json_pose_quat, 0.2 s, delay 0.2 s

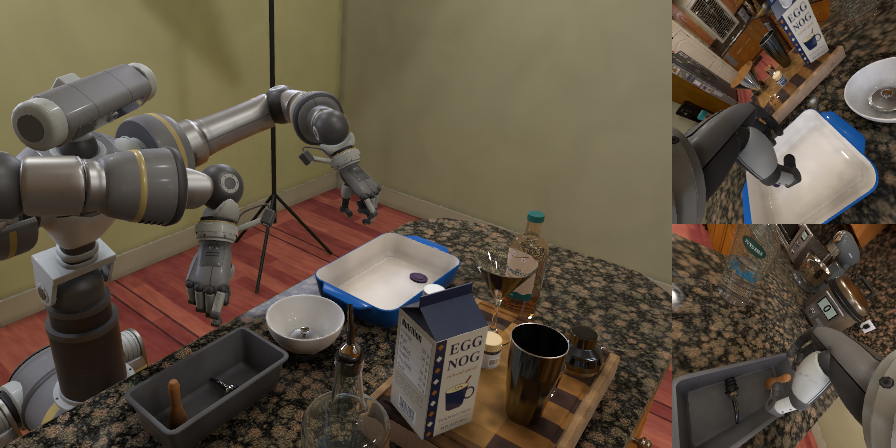R 613 -52 183, 0 0 -100, 61 -80 0, 25, tips 13 13 90, 13 66 92, 5 36 63, -8 34 56, -18 33 51. L 575 351 190, 0 0 -100, -99 10 0, 19, tips 13 -18 90, 14 -61 92, 5 -37 62, -8 -33 55, -18 -33 50. Camera 1203 -535 718, -55 71 -44, 78 62 3
{"right": {"position": [0.613, -0.052, 0.183], "rotation": [0.000, -0.947, -0.320, -0.001], "gripper": 0.025, "thumb": [0.013, 0.013, 0.090], "index": [0.013, 0.066, 0.092], "middle": [0.005, 0.036, 0.063], "ring": [-0.008, 0.034, 0.056], "little": [-0.018, 0.033, 0.051]}, "left": {"position": [0.575, 0.351, 0.190], "rotation": [0.001, -0.670, 0.742, -0.002], "gripper": 0.019, "thumb": [0.013, -0.018, 0.090], "index": [0.014, -0.061, 0.092], "middle": [0.005, -0.037, 0.062], "ring": [-0.008, -0.033, 0.055], "little": [-0.018, -0.033, 0.050]}}

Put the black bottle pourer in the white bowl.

{"right": {"position": [0.616, -0.046, 0.124], "rotation": [0.001, -0.985, -0.173, 0.000], "ring": [-0.009, 0.034, 0.056], "little": [-0.018, 0.034, 0.050]}, "left": {"position": [0.570, 0.385, 0.201], "rotation": [0.000, -0.693, 0.721, 0.002], "thumb": [0.014, -0.017, 0.090], "index": [0.014, -0.062, 0.091]}}
